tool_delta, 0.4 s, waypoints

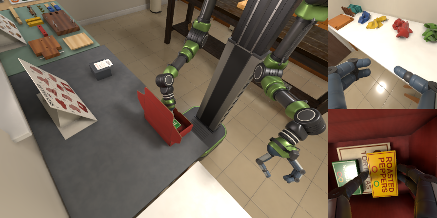R 68 826 558, -14 98 -11, -64 0 77, 65, tips 0 -41 145, 12 41 147, -12 41 147. L 462 598 150, -7 62 -78, -95 20 25, 45, tips 0 32 130, 12 -31 131, -12 -30 131. Base. Camera 864, 7 80 59, 100 -8 0

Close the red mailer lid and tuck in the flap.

R513500425t500500500i500500500m500500500 L500500500500500500501t500500500i500500500m500501500 B500500500
